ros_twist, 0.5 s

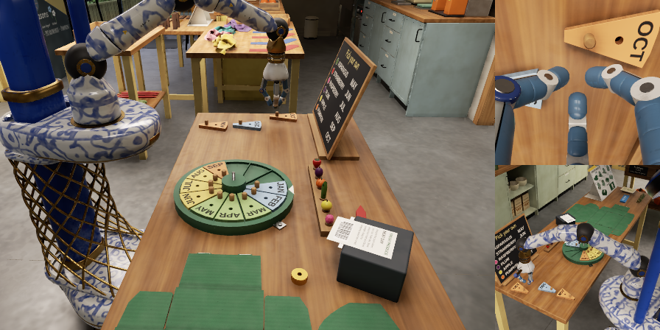R 541 351 72, 0 0 -100, 98 -19 0, 18, tips 0 -17 146, 14 8 146, -15 9 146. Base. Camera 824 -860 527, -26 83 -50, 95 30 0

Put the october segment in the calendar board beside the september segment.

twist: {linear: {x: 0.002, y: 0.051, z: -0.024}, angular: {x: 0.00, y: 0.00, z: -0.20}}
gripper: {position: 0.024}
thumb: {thumb_x: 0.000, thumb_y: -0.007, thumb_z: 0.000}
index: {index_x: 0.005, index_y: 0.004, index_z: 0.000}
middle: {middle_x: -0.005, middle_y: 0.002, middle_z: 0.000}
cmd_vel: {linear: {x: 0.000, y: 0.000}, angular: {z: 0.000}}
